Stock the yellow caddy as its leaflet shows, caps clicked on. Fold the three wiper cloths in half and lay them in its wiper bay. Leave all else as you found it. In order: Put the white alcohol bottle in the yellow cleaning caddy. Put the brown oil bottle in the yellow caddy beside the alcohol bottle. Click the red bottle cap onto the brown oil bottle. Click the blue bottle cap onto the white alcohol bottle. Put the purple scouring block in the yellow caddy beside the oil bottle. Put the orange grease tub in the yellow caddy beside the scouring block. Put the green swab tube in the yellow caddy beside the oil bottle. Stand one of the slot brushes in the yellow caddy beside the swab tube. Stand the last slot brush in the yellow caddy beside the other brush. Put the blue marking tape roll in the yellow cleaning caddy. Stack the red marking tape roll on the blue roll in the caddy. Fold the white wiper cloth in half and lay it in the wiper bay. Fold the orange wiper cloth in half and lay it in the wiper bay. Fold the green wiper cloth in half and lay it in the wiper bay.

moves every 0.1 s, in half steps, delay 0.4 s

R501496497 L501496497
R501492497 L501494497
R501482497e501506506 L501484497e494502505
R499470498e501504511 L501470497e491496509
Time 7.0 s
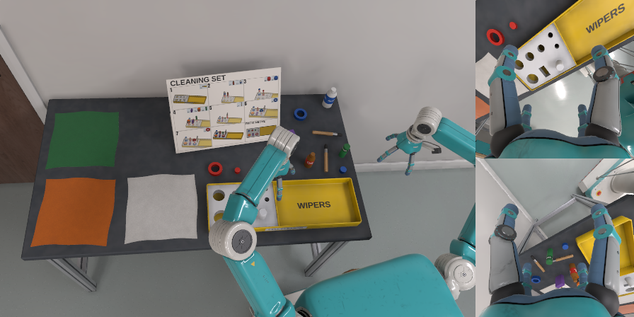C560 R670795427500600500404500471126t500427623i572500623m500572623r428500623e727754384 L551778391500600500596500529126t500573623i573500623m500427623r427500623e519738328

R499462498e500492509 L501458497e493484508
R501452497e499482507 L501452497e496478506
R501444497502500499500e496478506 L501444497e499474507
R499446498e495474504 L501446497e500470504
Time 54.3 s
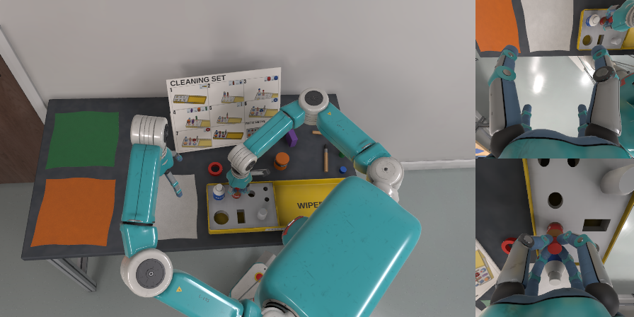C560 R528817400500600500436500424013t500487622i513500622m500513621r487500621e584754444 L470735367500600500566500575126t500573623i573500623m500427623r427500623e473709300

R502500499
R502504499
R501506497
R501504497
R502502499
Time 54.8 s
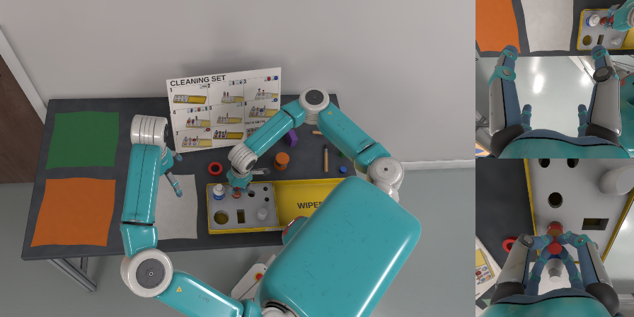C560 R528816400500600500436500424013t500487622i513500622m500513621r487500621e584753444 L470735367500600500566500575126t500573623i573500623m500427623r427500623e473709300

hold
hold
Rt500525482i467500473m500467474r533500474
Rt500509495i487500493m500487493r513500493
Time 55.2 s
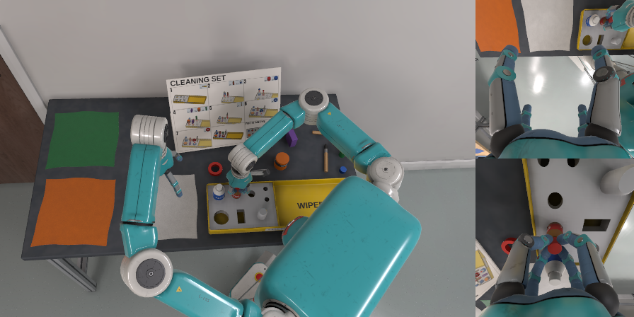C560 R528817400500600500435500424013t500487622i513500622m500513621r487500621e584754444 L470735367500600500566500575126t500573623i573500623m500427623r427500623e473709300

Rt500499500i501500500m500501500r499500500
Rt500498500i502500500m500501500r499500500
Rt500497500i502500500m500502500r498500500
Rt500497500i503500500m500503500r497500500
Rt500492500i508500500m500508500r492500500
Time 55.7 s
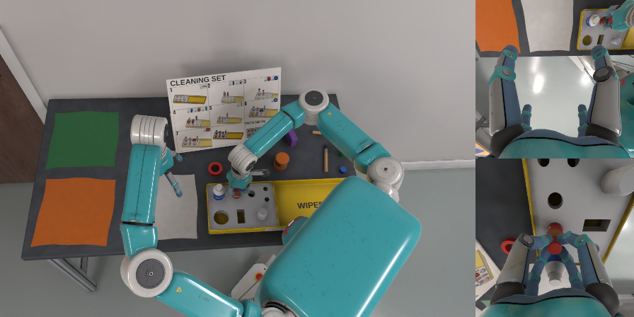C560 R528817400500600500436500424015t500486622i514500622m500514622r486500622e584754444 L470735367500600500566500575126t500573623i573500623m500427623r427500623e473709300

Ri508500501m500508501r492500501
hold
hold
hold
hold
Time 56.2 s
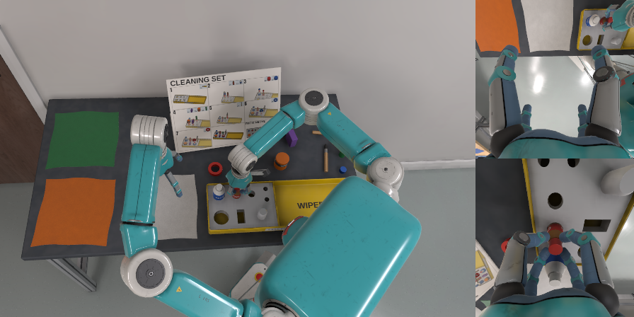C560 R528818400500600500435500424028t500479623i520500622m500520622r480500622e584754444 L470735367500600500566500575126t500573623i573500623m500427623r427500623e473709300

R501478497
R504460500
R526452512e521466516
R549456523
R567474532
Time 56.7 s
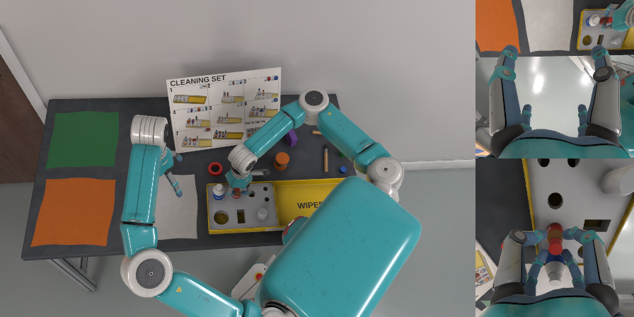C560 R528817400500600500436500424036t500476623i525500623m500524623r475500623e584754444 L470735367500600500566500575126t500573623i573500623m500427623r427500623e473709300

R576492537
R578500538
R578500538
R579500540
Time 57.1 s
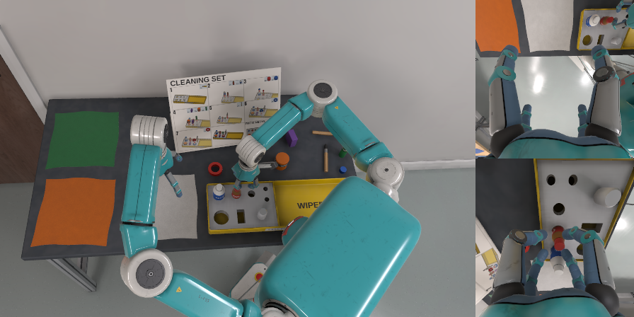C560 R535808404499600500436500424036t500476623i525500623m500525623r475500623e589748447 L470735367500600500566500575126t500573623i573500623m500427623r427500623e473709300

R577500540
R578502538
R577502536499500498500
R578504533
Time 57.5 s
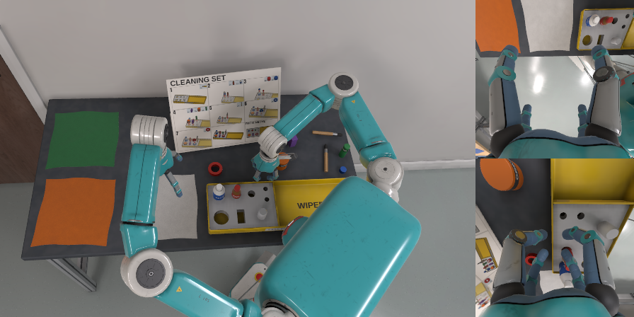C560 R552808412499600500436500424036t500476623i525500623m500525623r475500623e606746455 L470735367500600500566500575126t500573623i573500623m500427623r427500623e473709300

R579506531
R581510525
R583516520
R584518517
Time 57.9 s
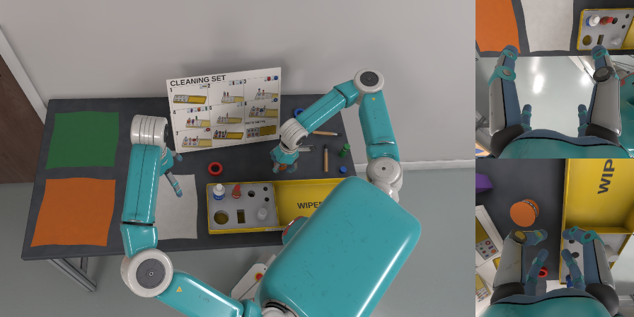C560 R569809421500600500436500424036t500476623i525500623m500525623r475500623e627744458 L470735367500600500566500575126t500573623i573500623m500427623r427500623e473709300

R579518515498500501500
R551512509e565510478
R526504503e542546486
R517502503e537556489
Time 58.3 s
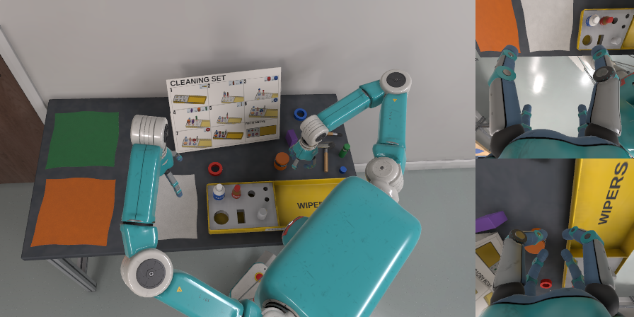C560 R587813427500600500436500423036t500476623i525500623m500525623r475500623e648740456 L470735367500600500566500575126t500573623i573500623m500427623r427500623e473709300

R517502503e532546489
R517502503e528534489
R517502503e525528488 Le499504503
R516502501e523528487
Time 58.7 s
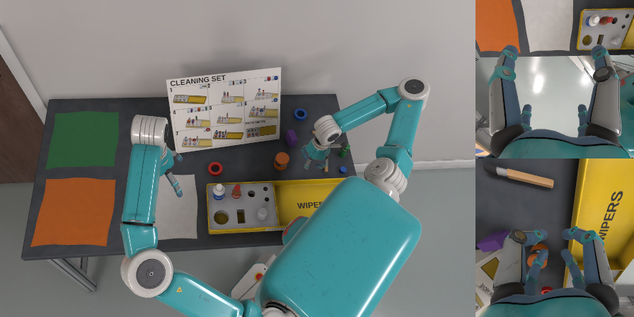C560 R597815429500600500436500423036t500476623i525500623m500525623r475500623e662742451 L470735367500600500566500575126t500573623i573500623m500427623r427500623e473709300

R515502504e523524487
R517502503e524522486
R516502501e524520486
R523504502501500502500e531530476
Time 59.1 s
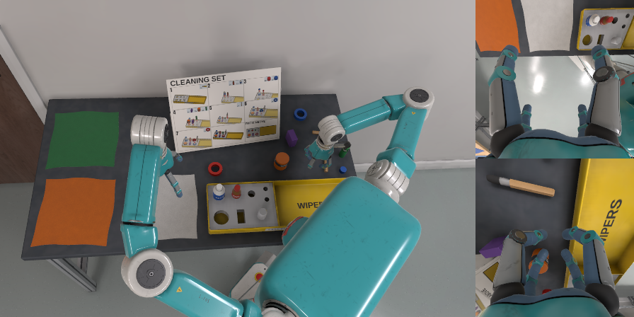C560 R601816429500600500436500423036t500476623i525500623m500525623r475500623e669750448 L470735367500600500566500575126t500573623i573500623m500427623r427500623e473710301

R536508505e550552460
R548508508e557554448
R554508510
R558512505500502500500e555454458
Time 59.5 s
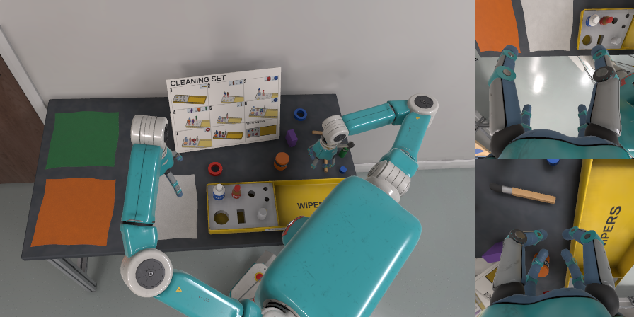C560 R604817430500600500436500423036t500476623i525500623m500525623r475500623e674755445 L470735367500600500566500575126t500573623i573500623m500427623r427500623e473709301

R560512504e557456452
R565514502e558496436
R576518501
R570524502
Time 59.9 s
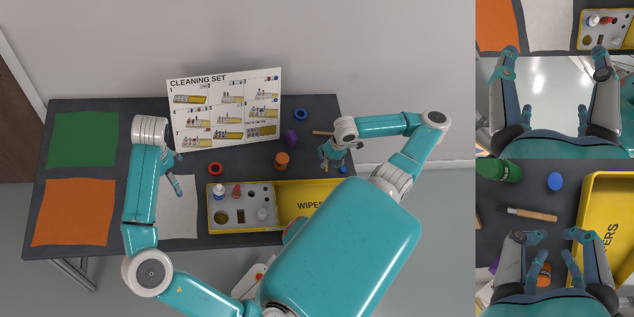C560 R615819432499600500436500423036t500476623i525500623m500525623r475500623e685762435 L470735367500600500566500575126t500573623i573500623m500427623r427500623e473709301

R544530499
R520526499
R506514499
hold
